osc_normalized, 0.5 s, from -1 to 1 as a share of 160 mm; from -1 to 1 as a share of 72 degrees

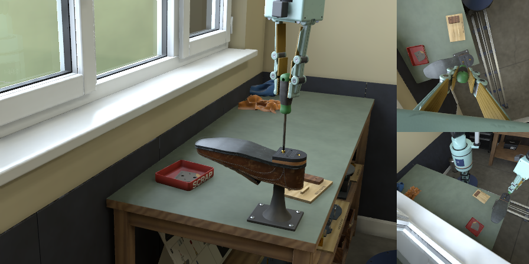R 633 594 1145, 1 1 -100, -74 67 0, 31. Base. Camera 691 1876 1429, 12 -94 -31, -99 -13 2

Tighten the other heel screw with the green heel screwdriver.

[0.002, -0.018, -0.001, -0.002, 0.002, -0.604, 1.00, 0.000, 0.000, 0.000]
